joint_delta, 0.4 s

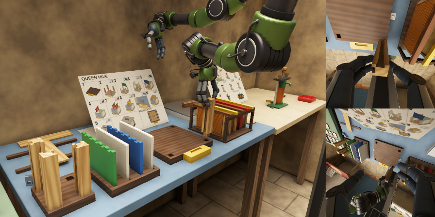R joints 17 50 40 69 -112 100, 657 -237 369, -27 50 -82, -14 -86 -48, 75, tips 0 -46 146, 12 46 147, -12 46 147. L joints -43 11 86 39 -91 118, 350 -126 194, -18 11 -98, -37 -93 -4, 27, tips 0 22 145, 12 -22 146, -12 -22 146. Torso joints 815. Base. Camera 114 828 455, 40 -87 -29, -90 -43 3

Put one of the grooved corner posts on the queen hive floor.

R500500500500500500501t500500500i500501500m500501500 L501501449503538467486t500485495i500512496m500512496 B500500500
